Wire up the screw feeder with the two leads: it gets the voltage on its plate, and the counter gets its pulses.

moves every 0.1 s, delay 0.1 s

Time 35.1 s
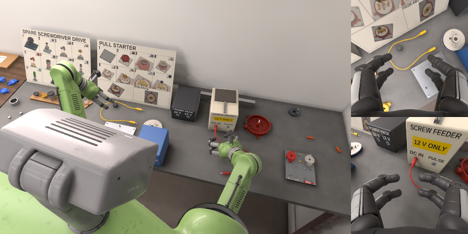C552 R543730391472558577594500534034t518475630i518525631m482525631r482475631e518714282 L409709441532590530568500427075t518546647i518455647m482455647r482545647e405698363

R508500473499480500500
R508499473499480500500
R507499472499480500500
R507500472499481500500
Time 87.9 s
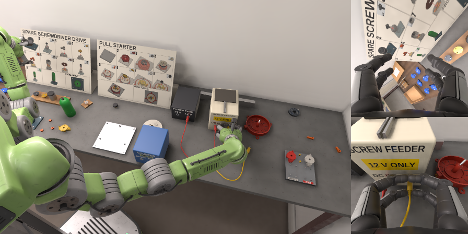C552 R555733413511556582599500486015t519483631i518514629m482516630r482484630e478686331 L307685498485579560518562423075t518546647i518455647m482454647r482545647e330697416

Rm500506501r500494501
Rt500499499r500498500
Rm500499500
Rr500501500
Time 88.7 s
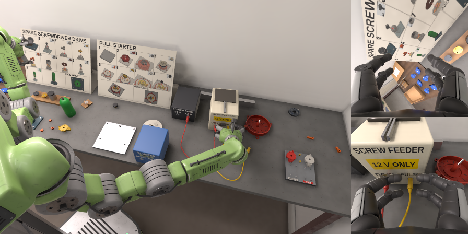C552 R554728410512556582599499487028t519478630i518522631m482522630r482478630e476686330 L307685498485579560518562424075t518546647i518455647m482454647r482545647e330697416

R483478491494497492500i500504500
R476479493491495488500
R472478494490495486500
R470479495489495486500
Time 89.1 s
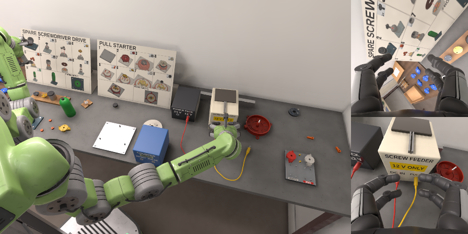C552 R544719407518564574598480494034t519475630i518525631m482525630r482475630e465687327 L307685498485579560518562424075t518546647i518455647m482454647r482545647e330697416

R469480497489494486500t500498500i500502500m500502500r500498500
R466482499489494487500t500493501i500508501m500508501r500492501
R463483501489493487500t500489506i500513508m500513508r500487508
R457485505490491488500t500486513i500517516m500517516r500483516
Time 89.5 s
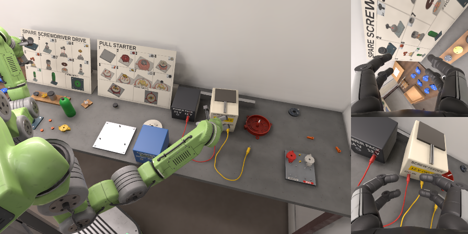C552 R531712406525571566593463506047t519469632i518531633m482531633r482469633e452688326 L307685498485579560518562424075t518546647i518455647m482454647r482545647e330697416

R451487508490490489500t500487514i500513513e475505499 Le500500499
R449489511489489489500i500508508m500508508r500492508
R448490512489489489500
R447491512490490489500
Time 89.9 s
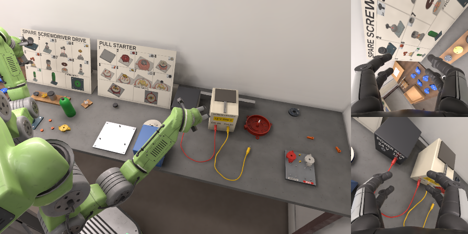C552 R510707411528576558583450526073t519456647i518546646m482545646r482455646e441689325 L307685498485579560518562424075t518546647i518455647m482454647r482545647e330697416

R447493511490490489500
R447495509489490490500t500498500
R447496507489490490500
R447499504488491490500t500499500
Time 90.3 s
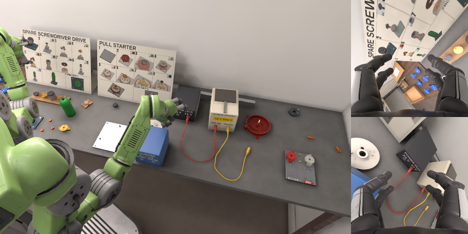C552 R484705416534580549567443547075t519454647i518546647m482546646r482454646e432689324 L307685498485579560518562423075t518546647i518455647m482454647r482545647e330697416

R448501502487492490500
R448503500487492489500
R447505498486492489500
R447505497486493490500
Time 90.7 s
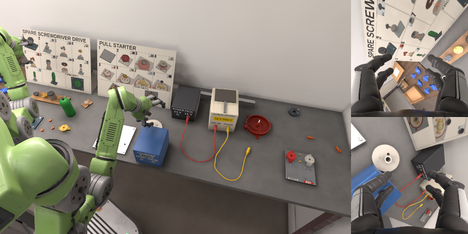C552 R462707416543583537552444565075t519455646i518546647m482546646r482454646e426688324 L307685498485579560518562423075t518546647i518455647m482454647r482545647e331697416

R448505496487493490500
R453509493487492490500
R460513489486493490500
R471518484486494493500
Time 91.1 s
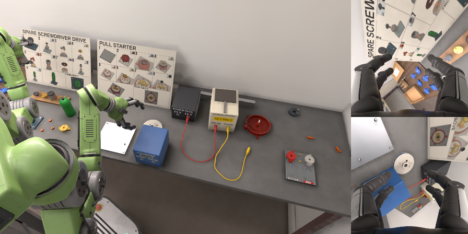C552 R443711413552582525536452580075t519455646i518546647m482546646r482454646e421688325 L307685498485579560518562423075t518546647i518455647m482454647r482545647e331697416

R481523479487494496500
R490527476488495498500
R496527475489495498500
R500526476489496498500
